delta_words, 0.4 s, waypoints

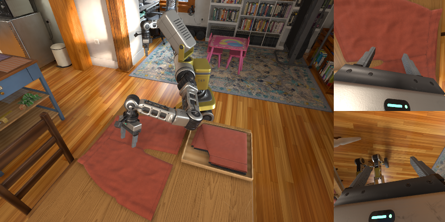R -165 619 1471, 0 100 0, -2 0 100, 110. L -189 692 577, -18 96 -22, -73 2 68, 75. Base. Camera 840, 0 66 75, 100 0 0

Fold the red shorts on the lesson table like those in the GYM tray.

L right 44 down 28 near 121 tipnear 5 ccw 11 tipleft 3 close 5 B500500500
